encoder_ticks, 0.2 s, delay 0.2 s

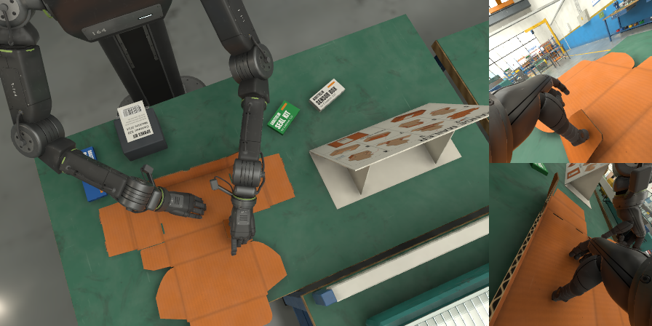R joints 39 21 -53 80 59 -57 -29, 528 -27 814, 2 1 -100, 41 91 1, 72, tips 13 -3 105, 18 80 105, 3 83 105, -10 81 102, -24 82 89. L joints 41 15 -43 63 39 -34 13, 670 57 853, 21 -30 -93, -91 27 -30, 51, tips 12 5 101, 13 -80 102, 5 -37 62, -8 -34 56, -18 -33 50. Torso joints 763. Base. Camera 801 36 1927, -28 12 -95, 38 93 0
2492,2292,1443,2954,2723,1401,1714,72,13,-3,105,18,80,105,3,83,105,-10,81,102,-24,82,89,2519,2218,1562,2766,2487,1666,2192,51,12,5,101,13,-80,102,5,-37,62,-8,-34,56,-18,-33,50,763,0,0,2048

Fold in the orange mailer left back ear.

2487,2281,1437,2918,2728,1410,1693,76,14,-3,105,18,81,105,3,91,106,-10,81,102,-24,82,89,2538,2238,1555,2801,2468,1615,2186,47,15,0,105,13,-84,105,5,-37,62,-9,-34,56,-18,-33,50,761,0,0,2048
